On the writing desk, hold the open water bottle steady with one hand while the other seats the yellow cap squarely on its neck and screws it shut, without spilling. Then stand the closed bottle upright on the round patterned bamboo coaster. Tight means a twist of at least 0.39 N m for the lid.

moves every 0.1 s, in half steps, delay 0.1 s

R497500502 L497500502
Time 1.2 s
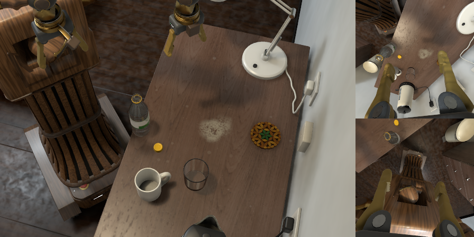C561 R422724422499600499413499452100e346665414 L502749450499600501587501549100e433663471

R498500501499496498500 L496502501500498500500
R499504498495488496500 L495510496500492500493
R502514492489472491500 L489524488500484500500
R504522485483456485500 L486538476500472500493e524524457
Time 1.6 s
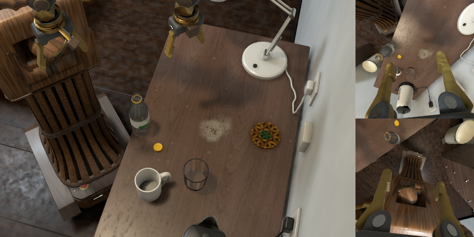C561 R422725422501600497415499448100e346665414 L501751450498600501586501551093e433663471

R509534477477440477500 L482552462499462498500e533524459
R511542473472430468500 L479564451499452498491e542526458
R514554471472422461500 L481572443499446498500e547532452
R518562473474420457500 L482574437499442498490e552540444
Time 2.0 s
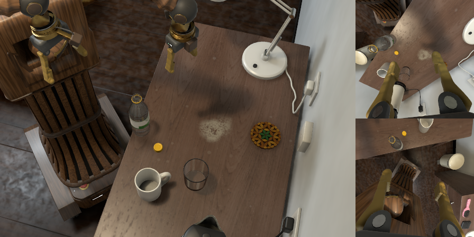C561 R424731417518597487439500421100e341666410 L499760442499600501572500570077e435665467

R521572474481418453500 L486578432499438498500e557546441
R523580480484420448500 L488580428497434499491e562552437
R524590486491422446500e461604387 L489584426497430499500e557562431
R526598492497426445500e471624385 L491586425497428499494e551572425
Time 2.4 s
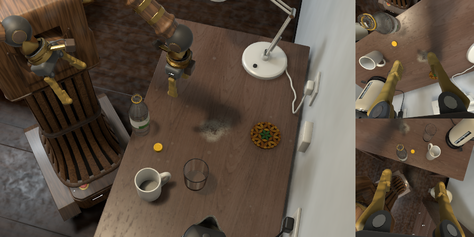C561 R428744412550586493484501401100e332673398 L497774430499600501541500591059e441670461

R527608501502434448500e487646386 L487590427499426498500e546580421
R526618507507442450500e501660393 L485594431499424498500e545584427
R524624515509454456500e512676406 L477598436499424498500e536588428
R525626519511466459500 L469600443499424498500e530592430
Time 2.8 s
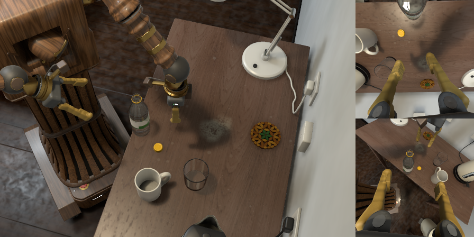C561 R434763412572567519525501403100e327694380 L495790417499600500497500600053e447679451

R527626523511480466500 L460604455499424498500e520594433
R527626525509492474500 L452606465499426498500e519592442
R526616528507504481500 L447602478497432499500e517588450
R523602528506512487500 L445592486497440499500e512582456
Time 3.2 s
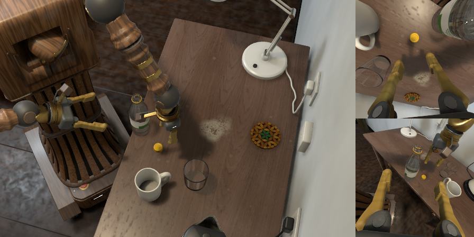C561 R439783414581550532537500407100e327730369 L488809408500600501454499589053e450691442

R517580525504514492500 L451574494497454499500e504570463
R512556518502512496500 L463552498500468500500e502558470
R506532513501508497500 L477528501500482500500
L489512502
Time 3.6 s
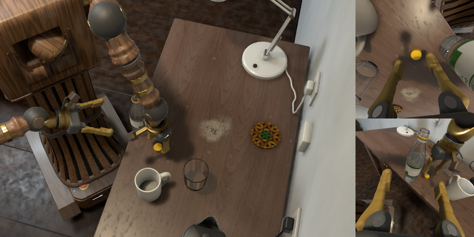C561 R442796418585544528531500405100e327758371 L480822407500600500432500573053e451700437

hold
hold
hold
hold
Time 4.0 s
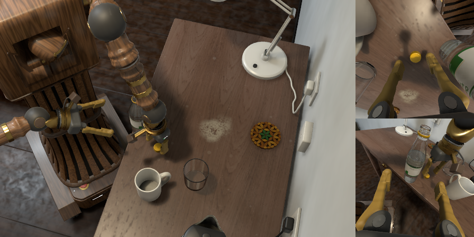C561 R442797418586544527530500405100e327761373 L479823407500600500431500572053e450701436

R499500506
R498500508 L499496506
R498500511
L497496507
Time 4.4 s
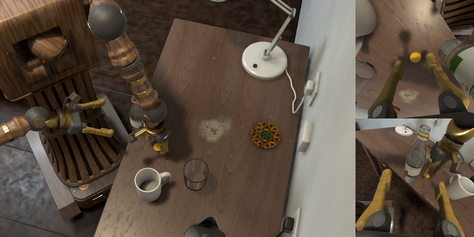C561 R442797418586544527530500404100e327761373 L479823407500600500431500572053e450701436

hold
hold
L499498503
hold
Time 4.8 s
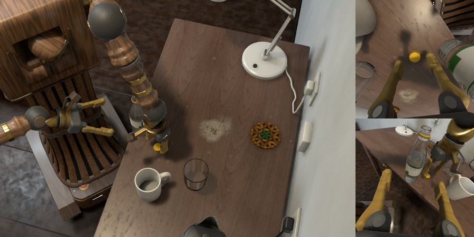C561 R442797419586544527530500404100e327762373 L479822407500600500431500572053e450700437

L499500503
L499504506
L499512506
L499520506
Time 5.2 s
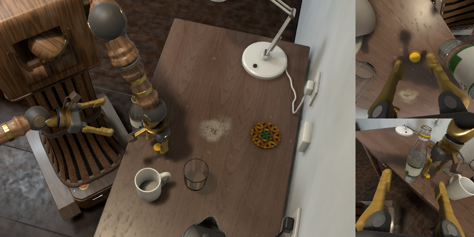C561 R442797419586544527530500404100e327762373 L479823407500600500431500572053e451700437

L499528506
L499530506
L501530504
L501526504
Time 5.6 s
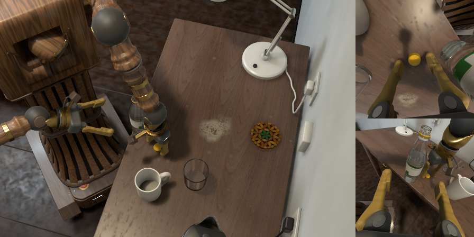C561 R442797419586544527530500404100e327762373 L479828407500600500431500572053e453705435

L501520504
L498512504
L498508504
hold
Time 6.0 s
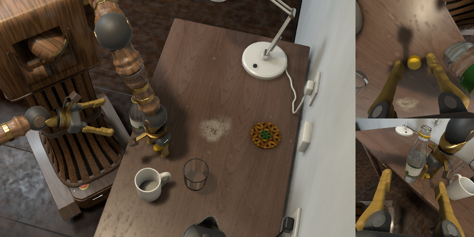C561 R442797419586544527530500404100e327762373 L479831408500600500431500572052e454707434

L498502504498500501497
R499502506 L498502504500500500490
L499502503500498500490
L498502504500498500460
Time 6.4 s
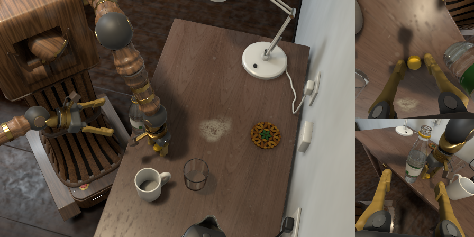C561 R442797419586544527530500404100e327762373 L480831407500600500431500572041e454707435

L498502504500500500490
L499502506500500500490
L498502504500500500490
L499502503500500500490
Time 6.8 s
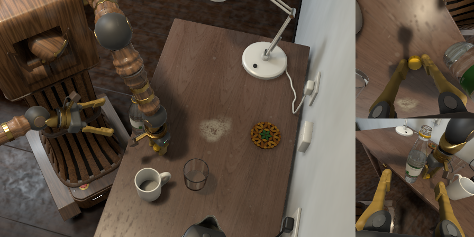C561 R442797419586544527530500404100e327762373 L479831408500600500431500572030e454707434

hold
hold
hold
hold
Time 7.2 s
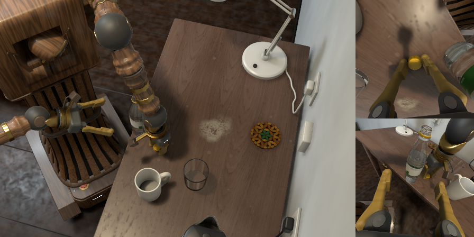C561 R442797419586544527530500404100e327762373 L479831408500600500430500572030e454707434

hold
L499492503
L499478503
R499500506 L501452502
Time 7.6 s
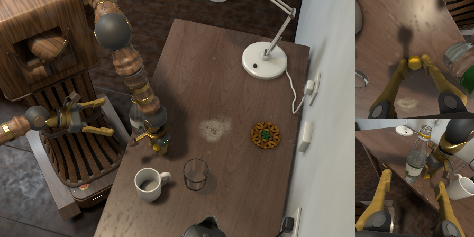C561 R442797419586544527530500404100e327762373 L479831407500600500431500572030e454707434

R500500507 L501428502500498500500
R504504509 L500408500500494500500e485456517
R509506511 L500392500500490500500e485448524
R518510512 L499382503500484500500e488440532
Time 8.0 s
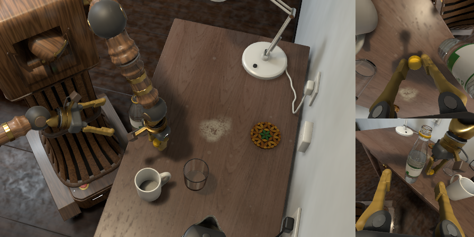C561 R443798419586544527530500405100e327762373 L480819407500600500429500571030e451699437

R524512515 L497374507500480500500e487440538
R530516516 L492374513501474502500e485440542
R534518518e543514507 L486374519501470502500e483442547
R538522518e547522512 L477378530501466502500e481444551
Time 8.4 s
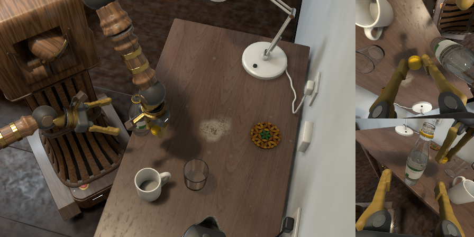C561 R447800421586544527530500405100e332765374 L479797408500600500421500561030e447684447

R542524520e550524514 L469386540500462500500e475446553
R549526523e556518515 L461400550500456500500e471452553
R552528523e562514517 L454416557501452502500e468460550
R553528522 L452440561501456502500e478470543
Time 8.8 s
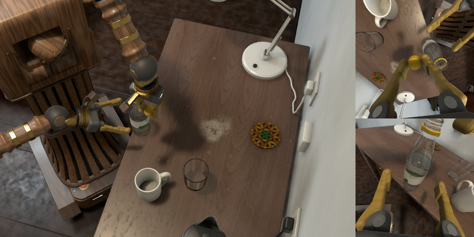C561 R455804424586544527530500405100e339770377 L474778415501600500409501541030e440670460

R550528522 L452460558501462502500e483480533
R546524518 L458482549501474502500e492492513
R537520516 L468498538
R525514512 L479506526500494500500
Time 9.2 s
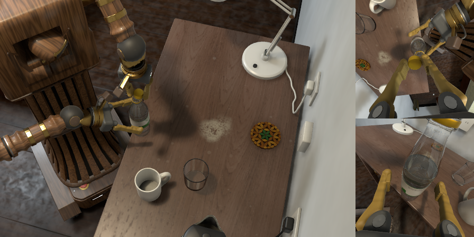C561 R465809426586544527530500405100e348774381 L467771424500600500402500520030e433663472

R517510511498500501480 L487506516500498500500
hold
hold
hold
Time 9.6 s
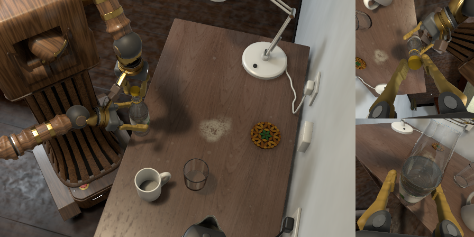C561 R468810427586544526530500405080e352775383 L464773426500600500402500519030e431662473

R496500505500500500473
hold
hold
hold
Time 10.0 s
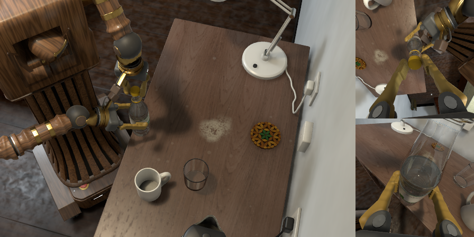C561 R468810427586544526530499404059e352776383 L464773426500600500402500519030e431662473

hold
hold
L498508504
R499500506501500502495 L498518504
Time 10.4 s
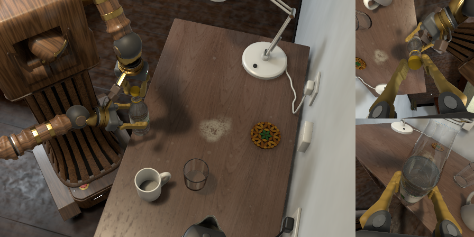C561 R468810427586544526530500404056e352776383 L465773426500600500402500519030e431662473

L497524502
L497522502
R497500507 L497518502
L498514504
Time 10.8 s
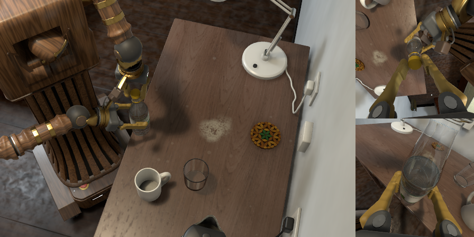C561 R468810427586545526529500404056e352775383 L464777426500600501402500519030e433664471

L498510504
L498510504
L498508504
L498510504
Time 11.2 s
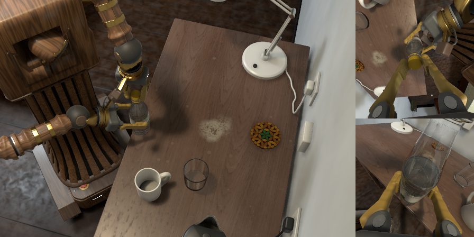C561 R468810427586544526529500404056e352775383 L464778426500600500402500519030e434664470

hold
hold
L498502504
L498494504
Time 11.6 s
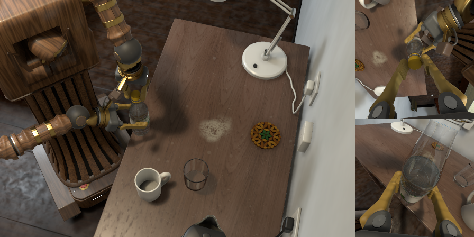C561 R468810427586544526529500404056e352775383 L464778426501600500402501519030e433664469

L499492503
hold
hold
L499500503
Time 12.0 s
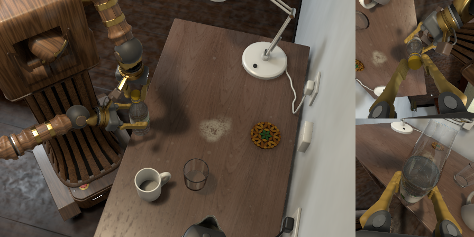C561 R468810427586544526529500404056e352776383 L464778426500600500402500519030e433664470

L499502503
L499506503
L499510503
L497510502
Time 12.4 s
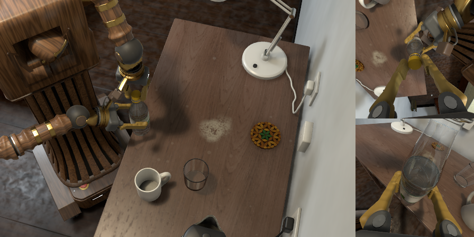C561 R468810427586544526529500404056e352775383 L465778426500600500402500519030e434664469

L497508502
hold
hold
hold
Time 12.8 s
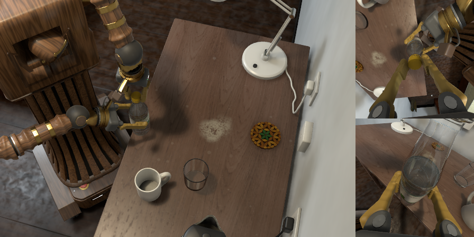C561 R468810427586544526529500404056e352776383 L465780426500600500402500519030e434665468

hold
hold
hold
hold
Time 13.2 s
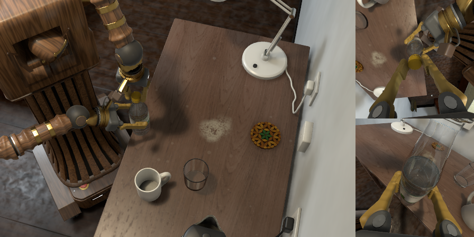C561 R468810427586544526529500404055e352776383 L465780426500600500402500519030e434665468

L497500502500522500500
L497500502500562500500
L497502502500600500500
L499502503498620501500
